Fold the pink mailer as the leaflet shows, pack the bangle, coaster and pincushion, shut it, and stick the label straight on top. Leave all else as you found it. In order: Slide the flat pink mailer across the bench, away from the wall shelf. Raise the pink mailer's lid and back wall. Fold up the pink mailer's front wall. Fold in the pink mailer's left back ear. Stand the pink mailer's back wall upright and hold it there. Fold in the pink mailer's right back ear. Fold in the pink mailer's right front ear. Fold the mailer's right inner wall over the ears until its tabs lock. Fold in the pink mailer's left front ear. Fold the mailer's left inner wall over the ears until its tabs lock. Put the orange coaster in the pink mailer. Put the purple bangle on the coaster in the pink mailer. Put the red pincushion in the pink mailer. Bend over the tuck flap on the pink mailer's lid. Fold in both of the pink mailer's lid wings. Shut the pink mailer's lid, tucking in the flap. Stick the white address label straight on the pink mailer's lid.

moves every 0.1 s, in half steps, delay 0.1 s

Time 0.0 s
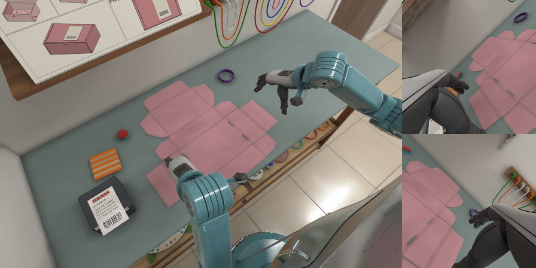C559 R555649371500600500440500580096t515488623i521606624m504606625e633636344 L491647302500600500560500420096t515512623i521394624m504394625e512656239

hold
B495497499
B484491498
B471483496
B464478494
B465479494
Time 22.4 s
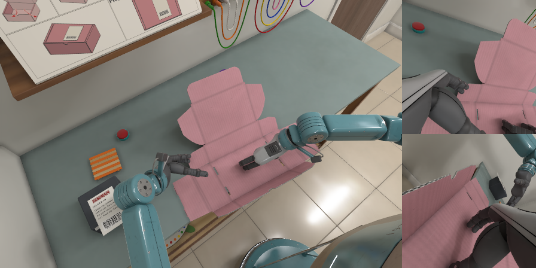C559 R545684334485596526410498456074t515503624i521592625m504591625e645638336 L494662322588543521545441433096t515513623i521394624m505393625e490637225

L485508520
L495504507498498500500
Ri501490501
Rt500501500
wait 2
L496502503
Ri501489501 L497504505
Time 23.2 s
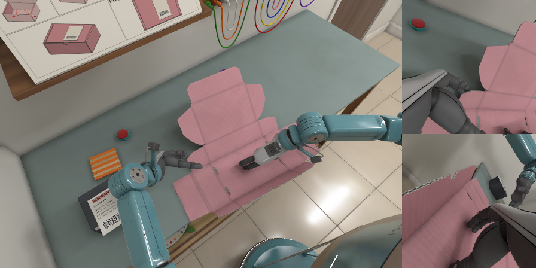C559 R545684334485595526410498456074t515503624i521591625m504591625e644638336 L491663325589541520544436437096t515513623i521394624m505393625e490634234

hold
hold
hold
Ri501489500 L494514525500506502500t500495501i500505501m500506500
L488526546501512504500t500490503i500503501m500503501
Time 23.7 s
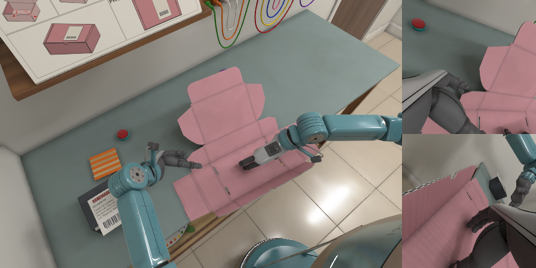C559 R545684334485595526410498456074t515502624i521591626m504591625e644638336 L491664326589541520544436436096t515512623i521394624m505393625e490634234

L492530546501512506500t500496501i500501500m500503500
Rt501502500 L500528528501508506500i500501500m499502500
L508528503500506502500
L514528482497506496500
Ri501488501 L518518471497504494500
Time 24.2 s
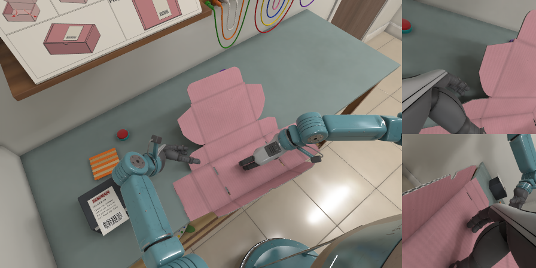C559 R545684334485595526410498456074t515502624i521591625m504591625e644638336 L491671332589543513539438432094t515507624i521399625m504399625e492629246

L518502471497504496500
L522482471495502497500
L526466472493500497500
Rt501503500 L542460480492496501500
L558460494493492507500
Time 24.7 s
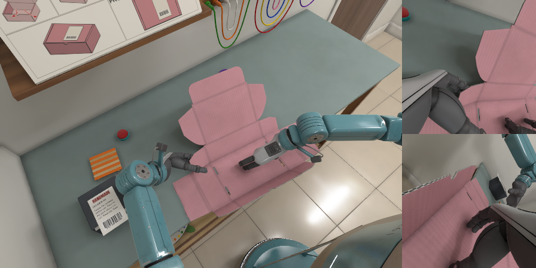C559 R545684334485595526410498455074t515502624i521591625m504591625e644638336 L497668324591541510537434434095t515508624i521398625m504399625e491634237

L572470506497490510500i500502501
L575482515500490512500
Rt501503501i501487500 L575498528504488516500i501503501
L568510539507488521500
L554518537507490521500i501503501
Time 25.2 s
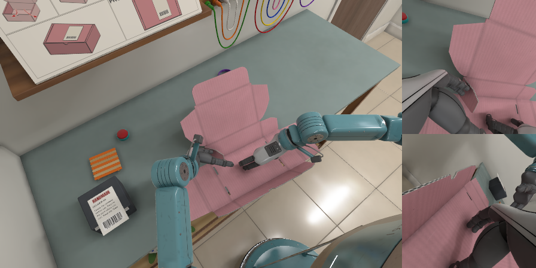C559 R545684334485595525410498455074t515502624i521591625m504591625e645638336 L514663327583552519552440439094t515508624i521398625m504399625e494639232

L532516528505492518500
Rt502504501 L501502504500498502500
L471488480496508484500
L447484469493512479500
Rt502503500 L437488469495510480500
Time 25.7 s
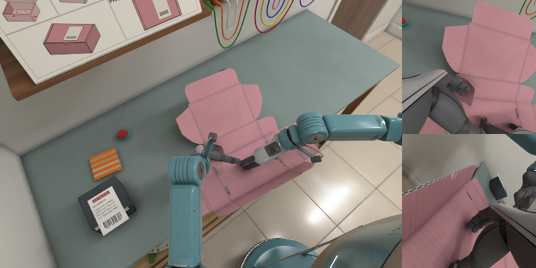C559 R545684334485595526410498456072t515503625i521590625m504591625e644638336 L516664328582554520554441439093t515508624i521401626m504399625e497641233

Ri501489501 L434498479i500499499
L438508489502498498500i500498499
Ri501490501 L444520502507490509500
L447530512510486515500
L461538522508486513500
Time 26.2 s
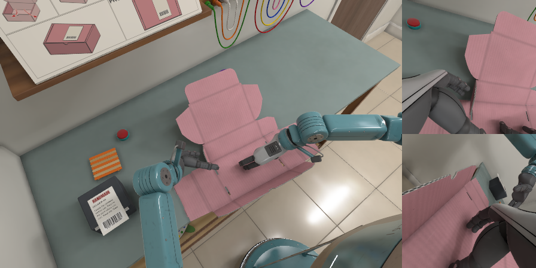C559 R545684334485595526411498455072t515503624i521590626m504591625e644637336 L501665325583552522553441439094t515508624i521399625m504399625e492638229

L478540529505490509500
L495542533
L500536530
L501524520
Ri502491501
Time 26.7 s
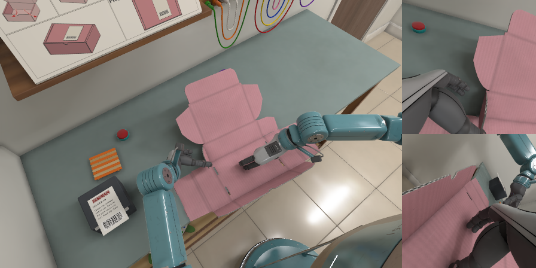C559 R545684334485595526411498455072t515503624i521590626m504591625e644637336 L497674332579555528559446440094t515508624i521399625m504399625e495639233

hold
hold
Rt501503500i501491500 L523502517496500501500
L547504530496500499500
L559502532500500500500
L551502521507500503500
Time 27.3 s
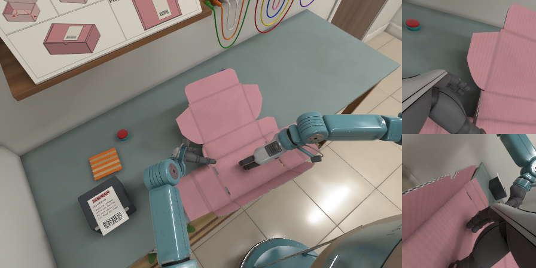C559 R545684334485595526410498456072t515503624i521590626m504591625e645637336 L501675335579556527559445441094t515508624i521399625m504399625e497639236

Ri501491500 L537502505518500510500
L527504490531500516500
L523504480544500522500
L527504476550500525500
Ri501492501 L525510474552500527500i501502501e530530415
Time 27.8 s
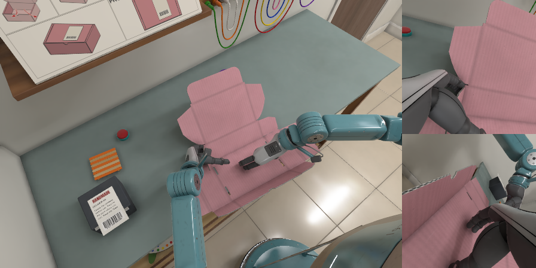C559 R545684334485595526410498456073t515503624i521590625m504591625e644638336 L510675335572557539564465432095t515508624i521397625m504399625e502646227

L521514475550502527500i501503501
L514512484533502518500
Li501505502
Ri501492501 L502504502502500502500
L503504504i501505502
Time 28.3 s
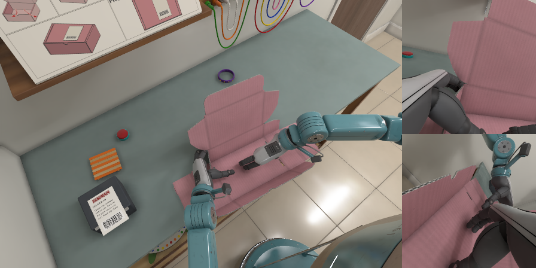C559 R546684334485595526410498456073t515503624i521590625m504591625e645637336 L514677331562553558568501426095t515508624i521397625m504399625e507651213

hold
Li501506501
Ri501493501 L506506501502502502500
L511514494520504509500
L514520486535502517500
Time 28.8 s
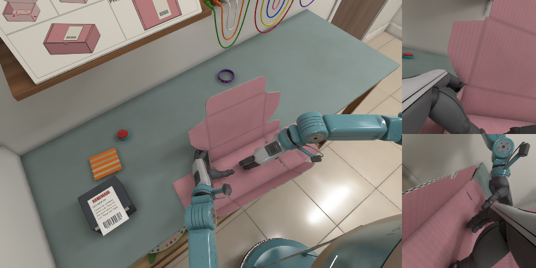C559 R546684334485595525411498455072t515503624i521590626m504591625e645637336 L514677331561552559568503427093t515508624i521400626m504399625e508651212

L512526486531502518500
L508532489518500516500
Rt501502501 L499534496509500519500i500503501
L499536496505500523500
L497538496503500532500
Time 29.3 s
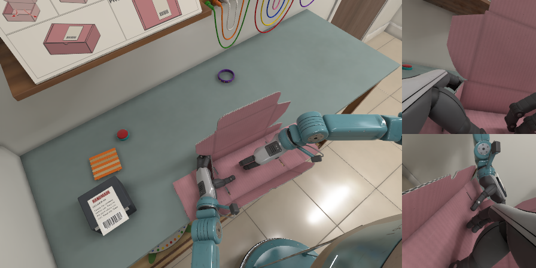C559 R546684334485596525411498455072t515503624i521590626m504591625e645637336 L515682328555546570565529430094t518508624i522398625m504399625e504649209

L500542498499498535500t490500500
Ri501494500 L502540500497498525500t486502500i499504501
Lt482503500i499504501
Lt472504499
Lt468505499
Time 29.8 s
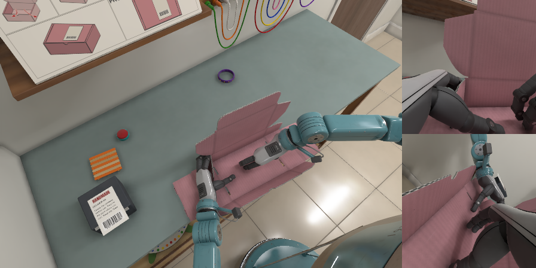C559 R546684334485595526410498456072t515503625i521590625m504591625e644637336 L513684327546553571560540431090t538504624i521399625m504399625e506650208

Rt502502500 Lt465506498
R511510505497510492500 Lt463506498
R516484502491524491500i502494501 Lt461506497i501503501
R520454501487538492500t502500500 Lt458505496i501502501
R520428501483548494500t500499500i500501500 Lt457505495
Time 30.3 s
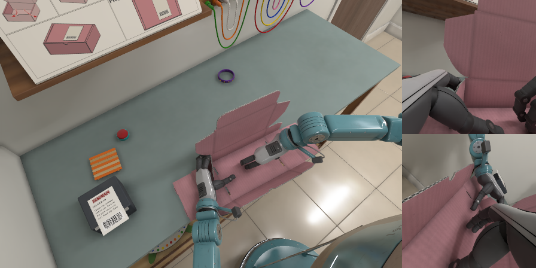C559 R548683334490597524407500463069t516505625i522587626m504591625e645638335 L513684328547553571561539431091t535506624i520400626m504399625e506650208

R525432508477554497500t499498500i499505500 L508536499500500514500t459506495i502502501
R535450517474554502500 Lt459506494
R542468524470552504500i499504500 L506538499t459506494
R544474526471552506500 Lt459506494i503504501
R546478528471554508500
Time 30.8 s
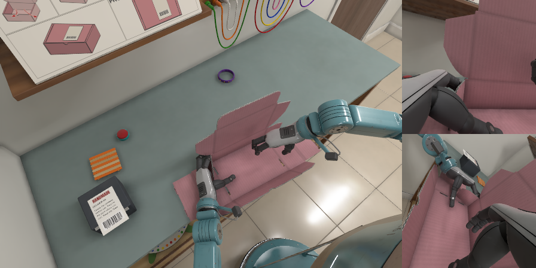C559 R556668336497600506400497508072t516503625i521590626m504591625e651638334 L514683328547552571561539431094t533507624i520398625m504399625e506650208

R549478529471554508500 Lt459506493i503504501
R547482530469552509500 Li503503501
R545484530469552510500 Lt460507493
R543492534472552518500
R540502541475550526500
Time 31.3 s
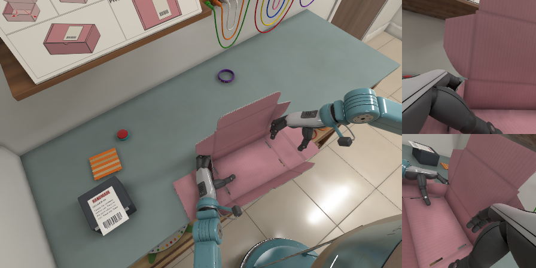C559 R568663342486597482416498554073t516503625i521591626m504591625e664638329 L514683328547552571562538431094t533508624i521399626m504399625e506651209

R537512543480546531500 Lt461506493i502503500
R535516544482544533500
R527516536486538528500 Li502502500
R518514530489528520500
R500512530494518513500 Lt462506494i501500500
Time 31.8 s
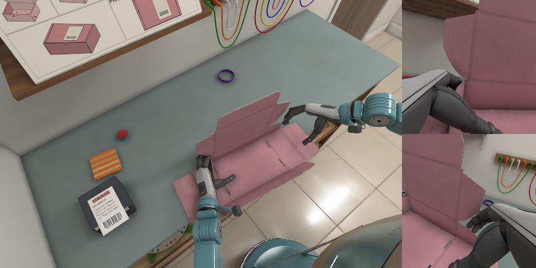C559 R576664351453585477445492583073t516503625i521591626m504591625e679639316 L514683328547552571562538431093t532508624i522401625m504399625e507651209

R484510533497508507500
R480508527 Lt464505495
R488504514500500500500 Li500500501
Lt465505496
Lt465505496
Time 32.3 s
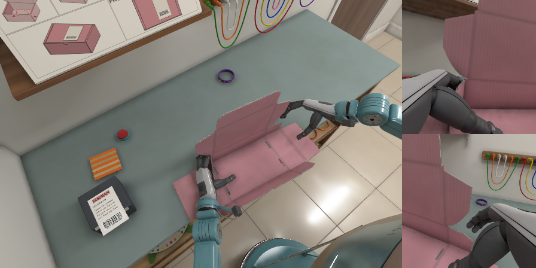C559 R574665357446581479453492588073t516503625i521591626m504591625e677641315 L514683328547552571561538431093t533507624i522399625m504399625e506650209

Lt466505496i500504501
Lt467504496i500505501
Lt468504497i500505501
R497504505 Lt468503497i500504501
Lt467503497i500504501
R499504504
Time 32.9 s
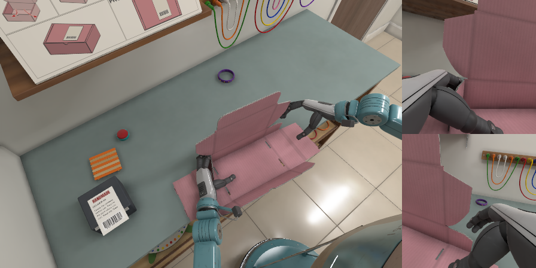C559 R574666358446582479453492588073t516503625i521591626m504591625e677641315 L514683328547553571561539431093t534507624i521398625m504399625e506650209

Lt468502498
Lt469502498
Lt469501498
R497504507 Lt471501499
R486510518502502500500 Lt470500499
R477518525504502499500 Lt471499500i500504501
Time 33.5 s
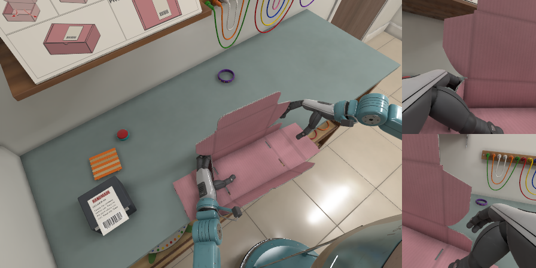C559 R574666358446582479453491588073t516503625i521591626m504591625e676641315 L514683328547553570560539430092t535506623i521399625m504399625e506650209

R481528519504502499500 Lt470499500
R489538510 Lt471498500
R495544497 Lt470497501
R502540488 Lt470496501
R510526472 Lt469496501
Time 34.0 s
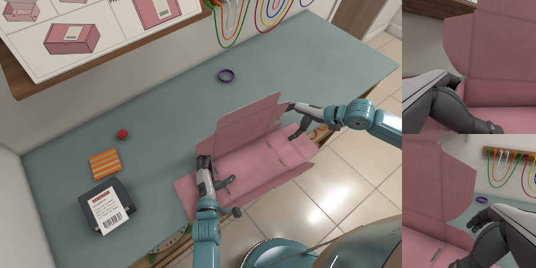C559 R571674360446582482454490588073t516503625i521591626m504591625e672644314 L514684328547553570560539430091t536505623i521398625m504399625e505650208

R514514460498502498500 Lt468497500
R509506450496504499500 Lt467497500i500505502
R498502444496508499500
R481502436498512500500i500498500 Lt466496500
R464504434500516500500
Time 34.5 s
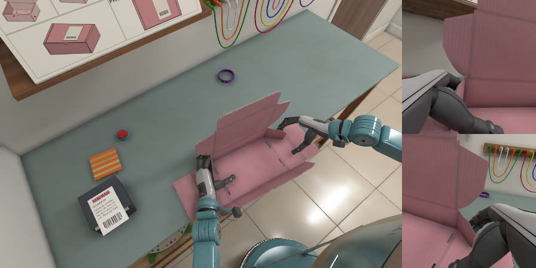C559 R572676348446582483458491590074t516503625i521592626m504591625e674647304 L514684328547553570560539430093t535505624i520396625m504399625e505650208

R447506443505518503500i501497499 Lt465495499i501508502
R437506458511518505500 Lt464495499i501509502
R426508474513518504500i503494500e418530437
R422508495515518504500i502496500e425520468 Lt463495499i501508502
R433506510513514504500e437514495 Lt462495499i502507502
